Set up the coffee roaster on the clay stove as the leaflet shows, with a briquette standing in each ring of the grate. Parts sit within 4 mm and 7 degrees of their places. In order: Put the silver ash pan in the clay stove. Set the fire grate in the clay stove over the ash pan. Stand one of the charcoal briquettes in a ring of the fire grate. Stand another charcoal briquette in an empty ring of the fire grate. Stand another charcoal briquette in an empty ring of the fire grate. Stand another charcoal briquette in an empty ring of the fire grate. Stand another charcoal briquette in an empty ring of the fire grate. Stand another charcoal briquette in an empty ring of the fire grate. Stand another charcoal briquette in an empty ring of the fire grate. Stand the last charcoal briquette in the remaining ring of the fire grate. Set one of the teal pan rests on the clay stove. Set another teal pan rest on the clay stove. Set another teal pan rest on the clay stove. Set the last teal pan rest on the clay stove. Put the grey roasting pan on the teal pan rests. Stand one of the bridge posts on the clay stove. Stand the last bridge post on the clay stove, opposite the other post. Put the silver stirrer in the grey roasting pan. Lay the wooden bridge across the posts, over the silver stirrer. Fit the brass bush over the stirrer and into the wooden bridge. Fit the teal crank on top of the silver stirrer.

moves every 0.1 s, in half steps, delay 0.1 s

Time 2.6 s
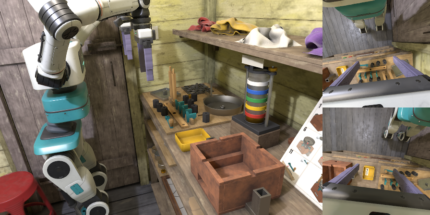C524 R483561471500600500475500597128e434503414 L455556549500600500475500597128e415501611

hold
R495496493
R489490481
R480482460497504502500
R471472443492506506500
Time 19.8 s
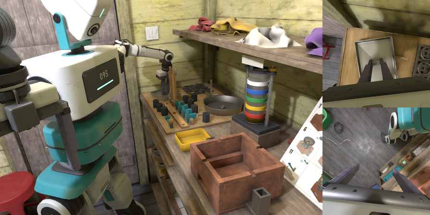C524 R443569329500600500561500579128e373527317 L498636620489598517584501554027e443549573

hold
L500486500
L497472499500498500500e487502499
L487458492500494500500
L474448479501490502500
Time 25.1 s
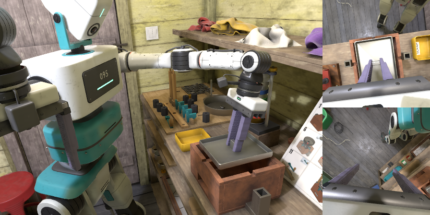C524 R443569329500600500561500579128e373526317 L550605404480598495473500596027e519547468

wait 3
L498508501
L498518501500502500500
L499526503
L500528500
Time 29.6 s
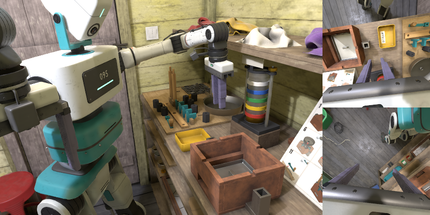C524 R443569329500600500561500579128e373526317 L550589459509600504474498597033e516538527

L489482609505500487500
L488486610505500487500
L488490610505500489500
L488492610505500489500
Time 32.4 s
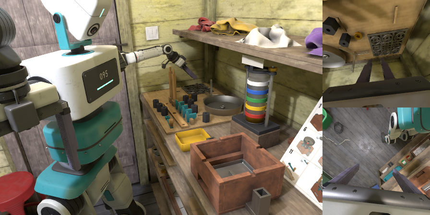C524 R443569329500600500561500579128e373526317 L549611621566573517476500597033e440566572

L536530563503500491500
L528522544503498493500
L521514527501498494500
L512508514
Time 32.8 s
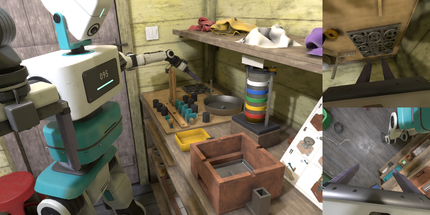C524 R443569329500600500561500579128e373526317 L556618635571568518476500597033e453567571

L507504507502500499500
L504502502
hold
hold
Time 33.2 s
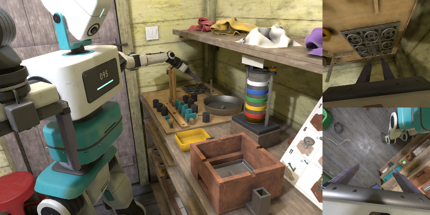C524 R443569329500600500561500579128e373526317 L558620637572567519475499597033e457568571

hold
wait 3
L502516499
L504532499497500499500
L503540501
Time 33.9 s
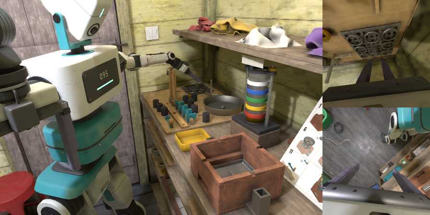C524 R443569329500600500561500579128e373526317 L558622637572567519475499597033e457568571

L502538499
L499530498
L498520501
L498512501
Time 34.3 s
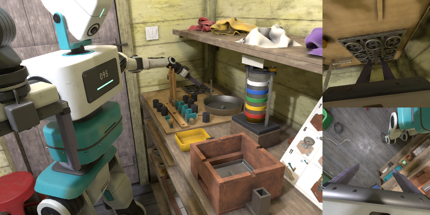C524 R443569329500600500561500579128e373526317 L558629637572567518475500597033e460571570

L500508500
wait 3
L500500500500500500467
hold
hold
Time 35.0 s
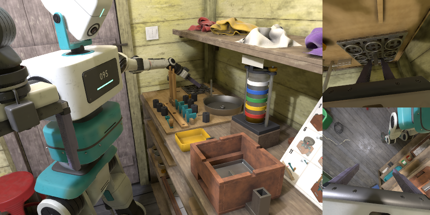C524 R443569329500600500561500579128e373526317 L558631637572567518475500597033e461572569

hold
hold
hold
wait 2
L500486500
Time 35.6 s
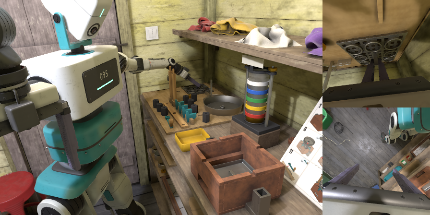C524 R443569329500600500561500579128e373526317 L558631637572567518475500597014e461572569

L499470498
L500444493
L502420484
L496400466
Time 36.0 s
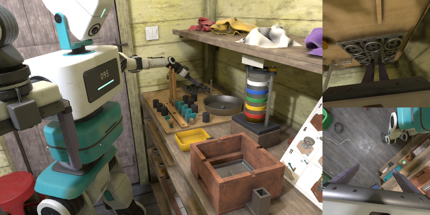C524 R443569329500600500561500579128e373526317 L557625637571568518475501597014e456568571

L488396450
L485394435
L483402425e434498499
L484408416
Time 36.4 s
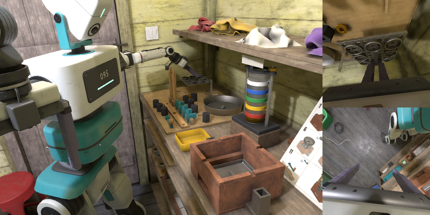C524 R443569329500600500561500579128e373526317 L555609627570569518475500597014e445564572

L486416412
L487422407
L488426404e468498495
L490432400e478502496
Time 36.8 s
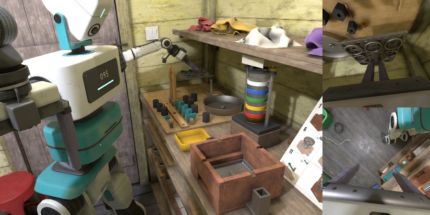C524 R443569329500600500561500579128e373526317 L551593609571568519475500597014e434563572

L493436398e486500497
L494440395e494496499
L496442394e498494501
L497448393e509492503
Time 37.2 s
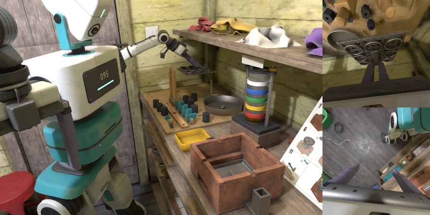C524 R443569329500600500561500579128e373526317 L549581585571568519474500597014e431561571

L499452392e521492505
L498456390e531490506
L501458391e543486507
L502464390e558488507
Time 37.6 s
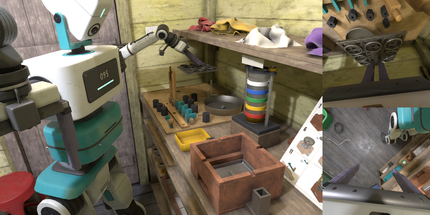C524 R443569329500600500561500579128e373526317 L549574561571568519475500597014e438558573

L502468390
L503470387
L504472388
L505478387
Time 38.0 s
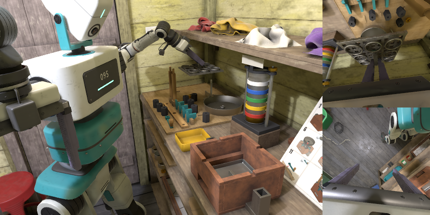C524 R443569329500600500561500579128e373527317 L549569537571568519475500597014e456553573

L505482387501500497500
L504486386
L504488388
L504494388e610468442
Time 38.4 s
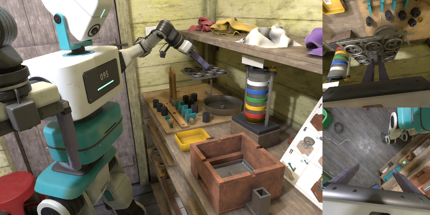C524 R443569329500600500561500579128e373527317 L550568516571568520474500596014e476548568

L504498388e606464428
L504500388e601468417
L503506387e588462409
L501510388e569446407
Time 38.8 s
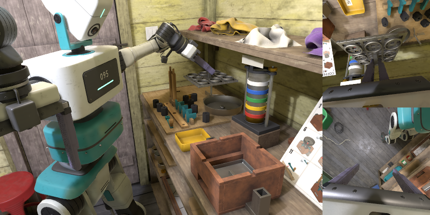C524 R443569329500600500561500579128e373526317 L552569492571568520474500596014e500541552

L501510388e556436404
L499514389e542432399
L501516391e530434392
L500520393e519440390
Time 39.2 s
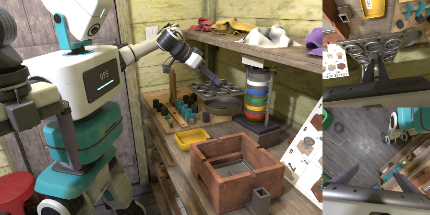C524 R443569329500600500561500579128e373526317 L553574465571567519474500597014e515526523

L501522395e518464388
L501526395e518492388
L500528393e515508391
L498534395e509518392
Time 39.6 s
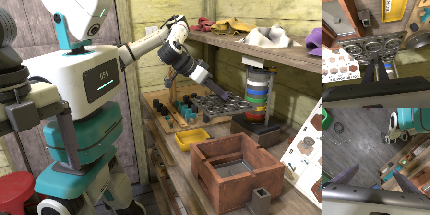C524 R443569329500600500561500579128e373527317 L554581442571567520474500596014e519522498

L498536397499500498500e503524394
L497540403e497530400
L496542406e491534409
L497540417e488534421
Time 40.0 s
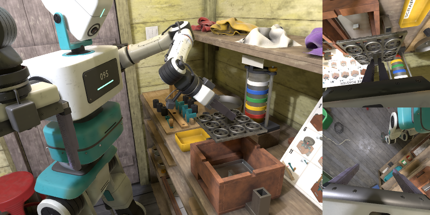C524 R443569329500600500561500579128e373527317 L554591420571567520473500596014e518529476

L497536432e485530432
L497524453e488522455
L497516471e492516474
L499508488e495508486
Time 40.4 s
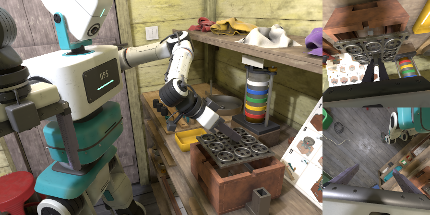C524 R443569329500600500561500579128e373527317 L553599406571567519474500596014e516535464

L498502497e498504494
Le500500500
hold
hold
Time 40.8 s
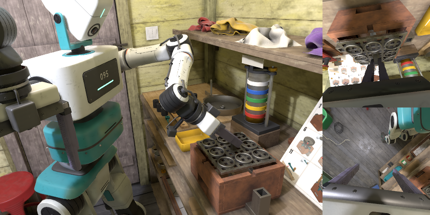C524 R443569329500600500561500579128e373527317 L553601405571568519474500597014e516536464

L498492501501500497500
hold
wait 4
L496490501
hold
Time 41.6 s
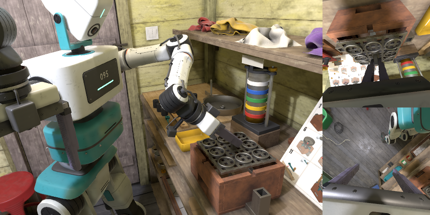C524 R443569329500600500561500579128e373527317 L554601405572567519474500597014e516536464

hold
L497492499
hold
L497494499
L498502501
L499512503500498500500
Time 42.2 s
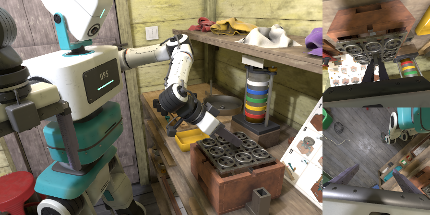C524 R443569329500600500561500579128e373527317 L553601405572567519474500597014e516536464

L499520503
L497524499e499510496
L497528499e499512496
L497526499e501516497
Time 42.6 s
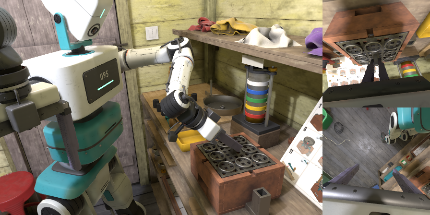C524 R443569329500600500561500579128e373527317 L554607405571567520473500596014e516540463

L496528501e501518497
L497526499e499516496
L497526499e498514494
L497524499e498512494
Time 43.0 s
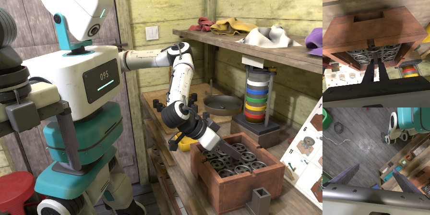C524 R443569329500600500561500579128e373527317 L554615405571567520473500596014e516544462

L496518501e498510494
L496512501e499506498
L496504498e500508500
L497500499e500504500
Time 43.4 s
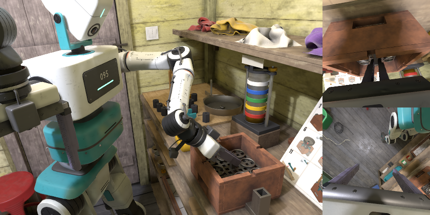C524 R443569329500600500561500579128e373527317 L554620405571567520473500596014e516547461

Le499496498
hold
hold
hold
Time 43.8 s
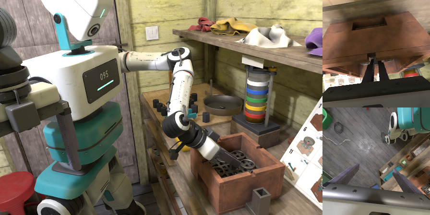C524 R443569329500600500561500579128e373527317 L554621405571567520473500596014e516547461

L500498500500500500510
L500496500500500500505
L497482499
L497466499500500500539
L499442503
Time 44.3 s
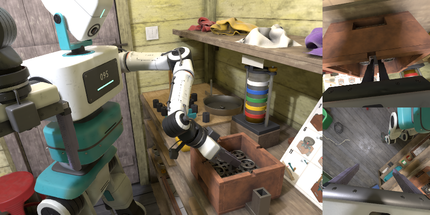C524 R443569329500600500561500579128e373527317 L554619405571567520473500596020e516547461

L493442512498496501500e503462515
L499444537492488503500e510460532
L499452566489480505500
L499464590486474507500
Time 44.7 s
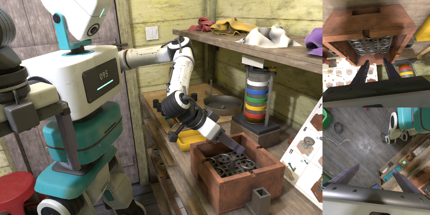C524 R443570329500600500561500579128e373527317 L554606411569569521467504594053e517539466

L499474602484470508500
L498488608485470510500e518488597
L497498609485470510500e512492599
L497506609485472510500e505500600
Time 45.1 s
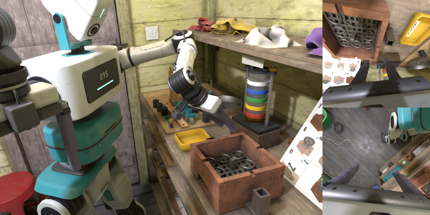C524 R443569329500600500561500579128e373527317 L553601433560576526448512585053e522535485

L498512608486472512500
L497518609487474513500
L496522607489474512500
L494524605489474512500
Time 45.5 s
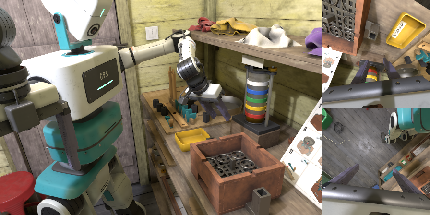C524 R443569329500600500561500579128e373527317 L552604459546584528429515569053e521537515

L496524604489474512500e468512599
L496524604487474513500
L495526603489474515500
L494528601490476517500
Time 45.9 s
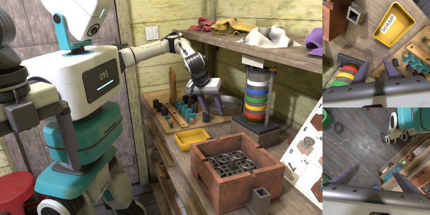C524 R443569329500600500561500579128e373527317 L551610482532591527416513552053e512541536

L494530601490476517500
L494530601489474515500
L493530597489476515500
L494528584493480514500e456510545
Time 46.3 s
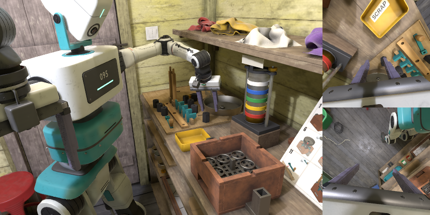C524 R443569329500600500561500579128e373527317 L550617504515596523407506535053e500546552

L496526568495484513500e467502530
L498520547496488508500e477506520
L498516528496492505500e485508513
L498510516
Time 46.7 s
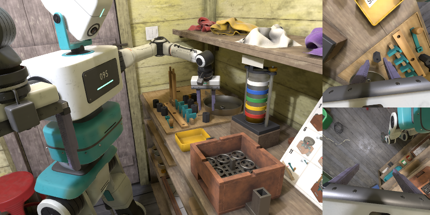C524 R443569329500600500561500579128e373527317 L549621515506598520403501526053e495548557

L500506507
hold
hold
hold
hold
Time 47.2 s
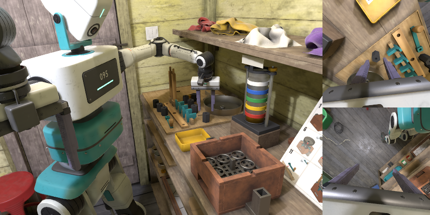C524 R443569329500600500561500579128e373527317 L549622516506598520403501526053e494548557

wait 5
L503502501
hold
hold
hold
L498514501499498503500
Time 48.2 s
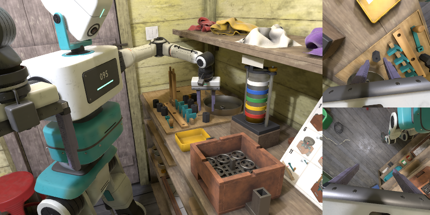C524 R443569329500600500561500579128e373527317 L549623516506598520403501526053e495548557

L499528503
L499536503
L501534502
L500526500
